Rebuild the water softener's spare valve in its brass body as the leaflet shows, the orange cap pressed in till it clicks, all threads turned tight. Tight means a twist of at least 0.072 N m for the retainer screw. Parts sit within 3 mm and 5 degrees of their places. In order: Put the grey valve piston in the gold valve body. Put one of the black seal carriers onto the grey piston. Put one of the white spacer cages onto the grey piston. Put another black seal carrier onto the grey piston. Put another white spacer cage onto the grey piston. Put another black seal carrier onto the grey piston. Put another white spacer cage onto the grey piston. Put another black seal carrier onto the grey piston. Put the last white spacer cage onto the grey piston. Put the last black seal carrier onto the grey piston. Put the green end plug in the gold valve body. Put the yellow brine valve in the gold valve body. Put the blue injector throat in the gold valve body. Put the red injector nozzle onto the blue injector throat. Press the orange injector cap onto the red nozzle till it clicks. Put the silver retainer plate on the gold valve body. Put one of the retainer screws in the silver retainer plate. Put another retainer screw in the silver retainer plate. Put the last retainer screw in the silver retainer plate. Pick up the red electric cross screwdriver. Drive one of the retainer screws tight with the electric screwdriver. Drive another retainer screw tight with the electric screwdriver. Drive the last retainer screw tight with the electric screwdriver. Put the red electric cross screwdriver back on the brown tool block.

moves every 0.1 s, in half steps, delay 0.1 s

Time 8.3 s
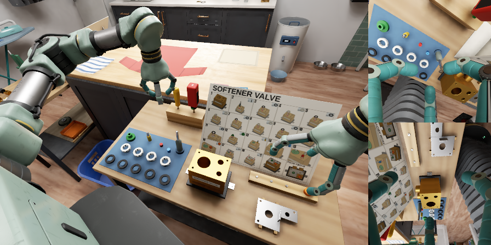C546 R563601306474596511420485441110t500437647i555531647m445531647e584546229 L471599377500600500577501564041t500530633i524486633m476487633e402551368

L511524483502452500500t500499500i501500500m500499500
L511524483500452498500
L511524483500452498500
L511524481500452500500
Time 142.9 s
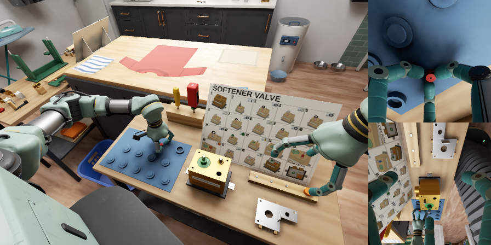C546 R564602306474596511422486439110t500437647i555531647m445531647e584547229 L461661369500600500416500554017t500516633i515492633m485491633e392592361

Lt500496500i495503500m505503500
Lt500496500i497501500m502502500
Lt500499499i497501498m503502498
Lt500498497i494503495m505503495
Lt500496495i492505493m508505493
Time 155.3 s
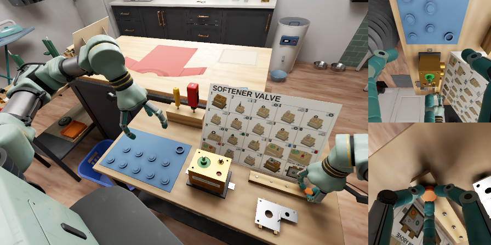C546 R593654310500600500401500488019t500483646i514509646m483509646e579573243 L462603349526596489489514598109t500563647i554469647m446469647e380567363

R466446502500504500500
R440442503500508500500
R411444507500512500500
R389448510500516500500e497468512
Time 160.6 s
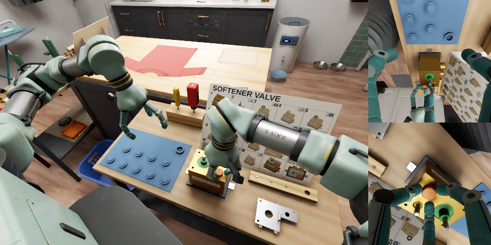C546 R518630319500600500403500522030t500477646i519511646m479511646e566563267 L462603349526596489489514598109t500563647i554469647m446469647e381567363

R513450489t500498500
R521458481500502500500
R531478478500504500500
R540496472500506500500
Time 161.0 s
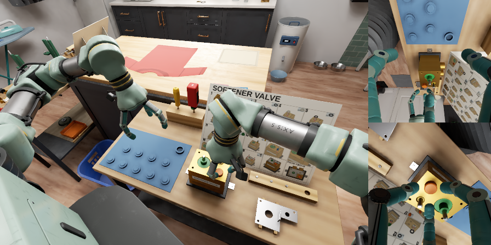C546 R519623317500600500403500523039t500473646i524514646m476513646e567558266 L462603349526596489489514598109t500563647i554469647m446469647e381567363

R556518463500508500500
R575534450500510500500
R593546441500510500500
R602554434500510500500
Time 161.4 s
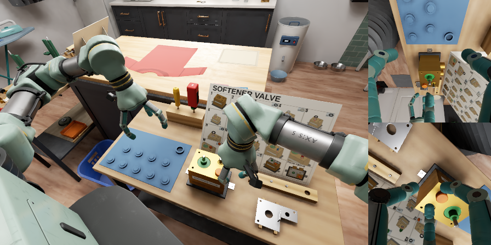C546 R528625312500600500404500527039t500472646i524514646m476513646e573559258 L462603349526596489489514598109t500563647i554469647m446469647e381567363

R604558432500512500500
R604560432500512500500
R600560436500512498500
R596556439500510498500
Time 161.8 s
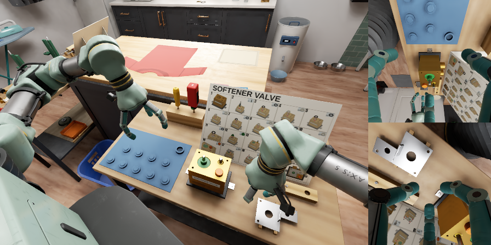C546 R545635302499600500406499533039t500472646i524514646m476513646e581565242 L462603348526596489489514598109t500563647i554469647m446469647e380567363

R577546450500510498500
R558532461e511510455
R533518478500504500500
R515506489
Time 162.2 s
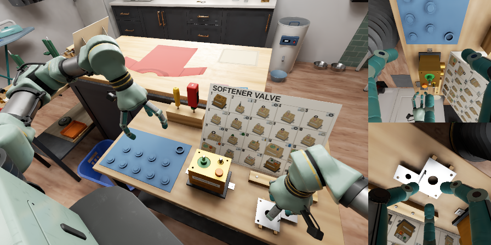C546 R560643293500600500408500538039t500472646i524514646m476513646e584569229 L462603348526596489489514598109t500563647i554469647m446469647e380567363

hold
hold
hold
hold
R500512498t500505500i496498500m504498500
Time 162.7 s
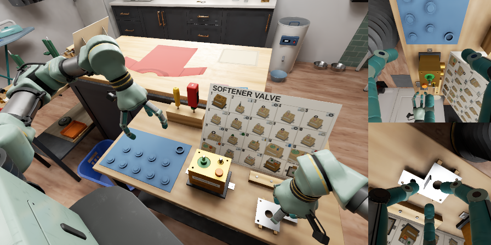C546 R561645292500600500408500539039t500472646i524514646m476513646e585569227 L462603349526596489489514598109t500563647i554469647m446469647e380567363

R500524498
R500538498t500501500i499499500m501500500
R500540498t500505498i493496497m507496497
R498540498t500501500i499499500m501500500
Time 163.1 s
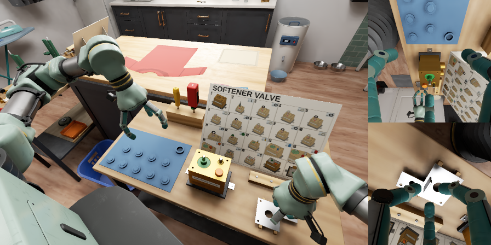C546 R562648292500600500408500539032t500476646i521512646m479512646e584571228 L462603348526596489489514598109t500563647i554469647m446469647e380567363

R498534498t500504499i496498499m505498499
R498522498t500506498i493496497m507496497
Rt500499501i501501501m499501501
hold
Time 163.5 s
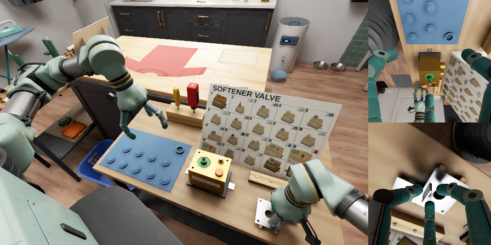C546 R562654292500600500408500539023t500480645i517510645m484510645e584575228 L462603349526596489489514598109t500563647i554469647m446469647e380567363

Rt500495502
hold
Rt500504500i497498500m503498500
Rt500505500
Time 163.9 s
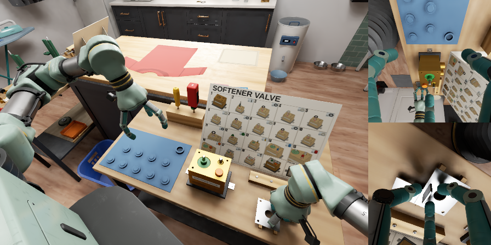C546 R562655292500600500408500539029t500477647i519511646m481511646e584575228 L462603348526596489489514598109t500563647i554469647m446469647e380567363

Rt500505500i496498500m504497500
Rt500505500i496498500m504497500
Rt500505500i496498500m504498500
Rt500505500i496497500m504498500
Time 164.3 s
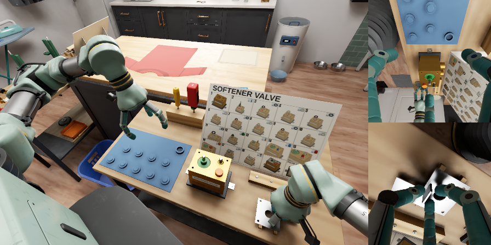C546 R562655292500600500408500539017t500484647i515509646m485508647e584575228 L462603349526596489489514598109t500563647i554469647m446469647e380567363

Rt500505500i496497500m504498500
Rt500501500i496497500m504497500
Rt500499500i496498500m504497500
Ri496498500m504497500
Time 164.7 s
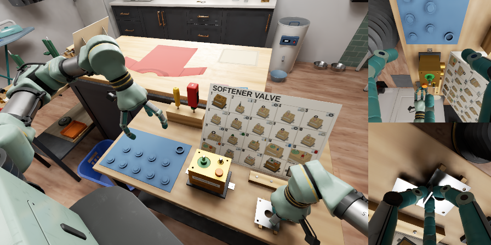C546 R562655292500600500408500539009t500487647i511506647m490506647e584575228 L462603348526596489489514598109t500563647i554469647m446469647e380567363

Ri501500500m505497500
Ri501501500m505497500
Rt500506497i494496496m506496496
Rt500515493i482489489m516490488
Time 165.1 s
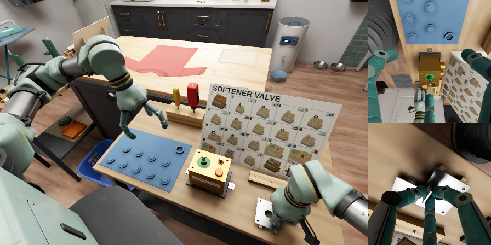C546 R561655292500600500408500539006t500486647i510506647m494504648e584575228 L462603349526596489489514598109t500563647i554469647m446469647e380567363

Rt500523487i473484479m525485478
Rt500523486i472484477m527484476
R498494498t500523486
R496478500
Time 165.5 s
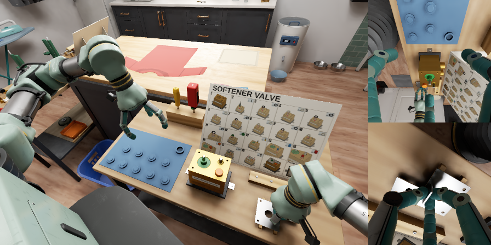C546 R562655292500600500408500539000t500489646i505503645m495503646e584575228 L462603349526596489489514598109t500563647i554469647m446469647e380567363

R492458504
R479434513
R463420524
R442412539
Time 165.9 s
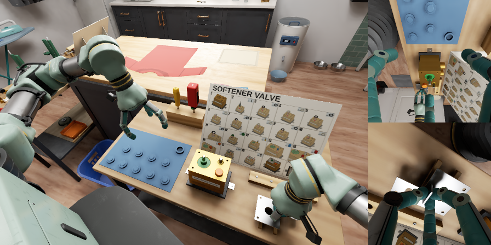C546 R560648293500600500408500539000t500489646i505503645m495503646e584572229 L462603348526596489489514598109t500563647i554469647m446469647e380567363

R427408550
R419408555
R417412557
R414418559
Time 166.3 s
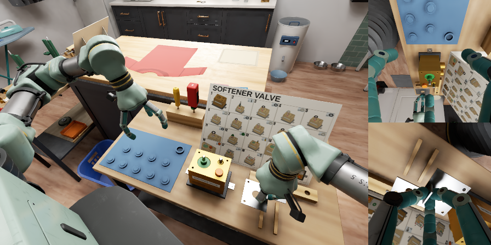C546 R548633302500600500408500539000t500489646i505503645m495503646e582565239 L462603349526596489489514598109t500563647i554469647m446469647e380567363

R412424561
R406432565
R404440565
R400448566
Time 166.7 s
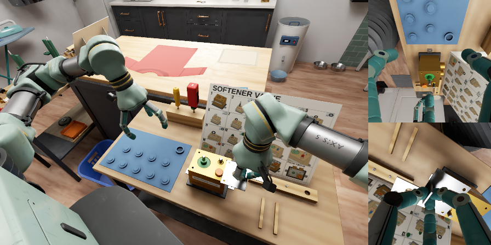C546 R533621313500600500408500539000t500489646i505504645m495503646e575558254 L462603349526596489489514598109t500563647i554469647m446469647e380567363

R404456567
R414466559
R429480546
R452502529
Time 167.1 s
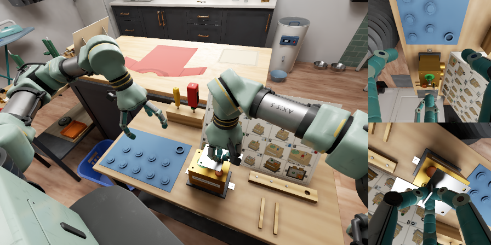C546 R517615324500600500408500539000t500489646i505504645m495503646e564554269 L462603349526596489489514598109t500563647i554469647m446469647e381567363

R471524516
R488540507
R494544502
R498530498
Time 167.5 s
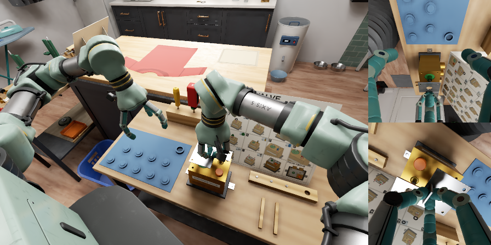C546 R512619328500600500408500539000t500489646i505504645m495503646e559556275 L462603349526596489489514598109t500563647i554469647m446469647e381567364

hold
R500500496
hold
hold
hold
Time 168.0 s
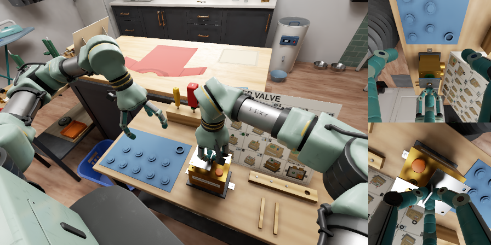C546 R512622328500600500408500539000t500489646i505504645m495503646e558559275 L462603349526596489489514598109t500563647i554469647m446469647e381567363

hold
R500506498504498500500
R500516498506496502500
R500522496
R500520496
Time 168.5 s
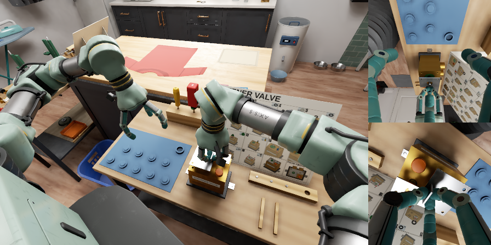C546 R512624328499600502407499538000t500489646i505504645m495503646e559560274 L462603349526596489489514598109t500563647i554469647m446469647e381567364

R500512496
hold
hold
hold
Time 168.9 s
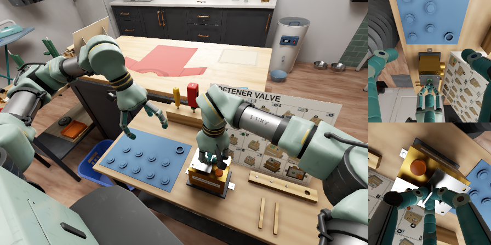C546 R512626328499600502407498537000t500489646i505504645m495503646e559562274 L462603349526596489489514598109t500563647i554469647m446469647e381567364

R498504496
R498510496
R500518496
R500516496
R500512496
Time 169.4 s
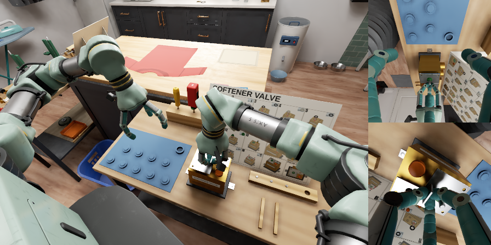C546 R512629328499600502407498537000t500489646i505504645m495503646e559563274 L462603349526596489489514598109t500563647i554469647m446469647e381567364

hold
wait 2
Rt500512494i486491491m515491490
R500496498t500501500i499500500m501500500
Rt500499500i501501500m499501500
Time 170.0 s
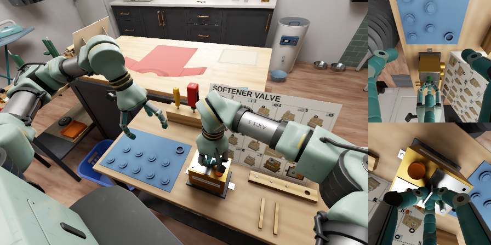C546 R512630328499600502407498537000t500489646i505504645m495503646e559565274 L462603349526596489489514598109t500563647i554469647m446469647e381567364

R500498498t500498499i502501499m498501499
Rt500497499i503501499m497501499
R500494496t500493500i507503500m492504500
R500476496t500492500i507504501m491504500
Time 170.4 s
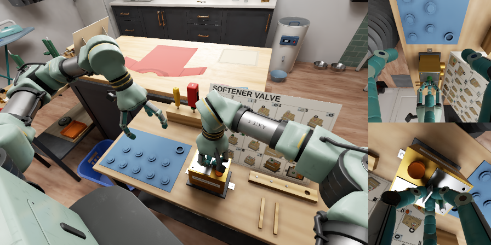C546 R512630328499600502407498537006t500486646i508505645m493505646e559565274 L462603349526596489489514598109t500563647i554469647m446469647e381567364

R500456496t500496500i506503501
R500444496t500500501i504502501
R500444496t500502501m498501501
R500460496
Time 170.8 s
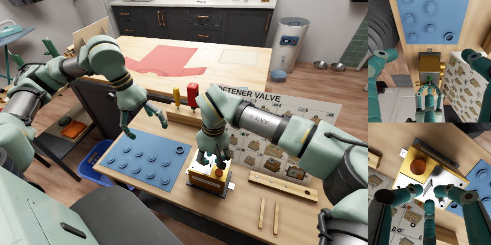C546 R512625328499600502407498537021t500480646i515509646m484509646e559561274 L462603349526596489489514598109t500563647i554469647m446469647e381567364

hold
hold
hold
Rt500499500i501500501
Rt500491503i509505504m492505503
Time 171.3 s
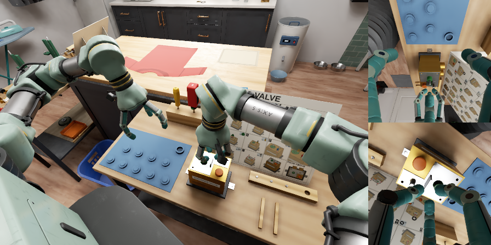C546 R512620328499600502407498537021t500481647i516509646m483509647e559558274 L462603349526596489489514598109t500563647i554469647m446469647e381567364

Rt500470506i526515506m475515506
Rt500454504i542524503m458524503
Rt500451498i545526497m455526497
Rt500464494i533519494m467519494
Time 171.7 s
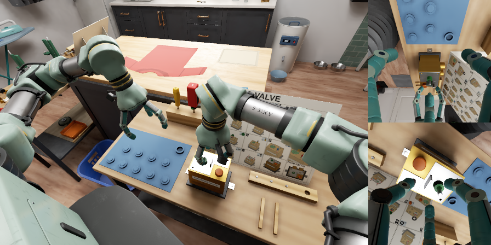C546 R512620328499600502407498537073t500454653i538522653m462522653e559558274 L462603349526596489489514598109t500563647i554469647m446469647e381567364

Rt500480494
hold
hold
hold
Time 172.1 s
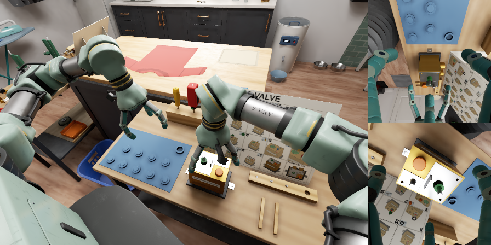C546 R512620328499600502407498537142t500418647i570540647m430540647e559558274 L462603349526596489489514598109t500563647i554469647m446469647e381567364

hold
Lt500503501i503498500m497498501
Lt500509501i508495500m492495501
Lt500512501i513492500m487493500
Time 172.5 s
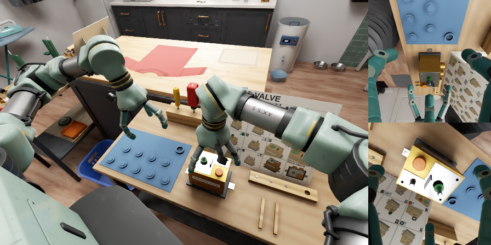C546 R512620328499600502407498537142t500417646i571541647m429541647e559558274 L462603349526596489489514598111t500564647i555469647m445468647e381567364

Lt500515499i513492499m487493499
Lt500511499i509495499m491495499
hold
hold
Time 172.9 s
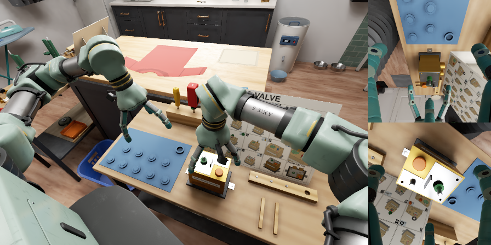C546 R512620328499600502407498537142t500417646i571541647m429541647e559558274 L462603349526596489489514598142t500580647i570460647m430460647e381567364

hold
R518500497500494500500t500505501i497498500m503498500 Lt500494500i496502500m504502500
R540506494500490500500t500513501i490494500m510494500 Lt500487500i489506500m511506500
R572512494500482498500t500513500i490494500 Lt500488500i489506500
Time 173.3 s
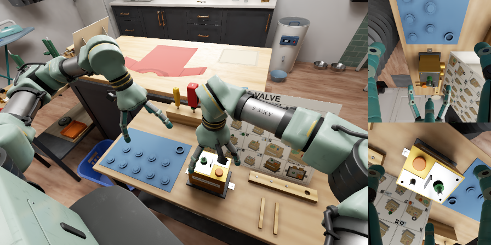C546 R512620328499600502407498537142t500418646i570540647m430540647e560558274 L462603349526596489489514598142t500581647i570460647m430460647e381567364

R597518491500478498500t500510499i491495499m509495499 Lt500491500i490506500m510506500
R613520490500474498500t500506499i491495499m509495499 Lt500494500i496502500m504502500
R621524491500474500500t500505500i490495500m509495500 Lt500495500i496502500m504503500
R615526490498474500500t500505500i490494500m510494500 Lt500501500m502501500
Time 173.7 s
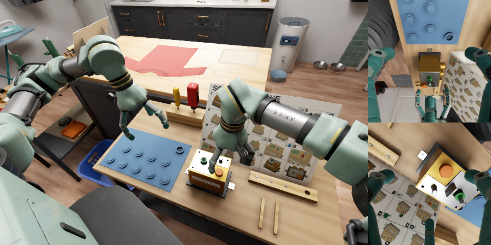C546 R526623327499600502403499525117t500433647i557533647m443533647e566558267 L462603349526596489489514598118t500567647i558467647m442466647e381567364

R603528492498474500500t500506500i489494500m511494500 Lt500502501i492505501m508505501
R575528492500476498500t500507500i490494500m510494500 Lt500499500i498501500m502501500
R548530495500478498500t500508500i490494500m510494500 Lt500499500i499501500m501501500
R534550496500478498500t500509500i490494495m510494496 Lt500494500i495503500m505503500
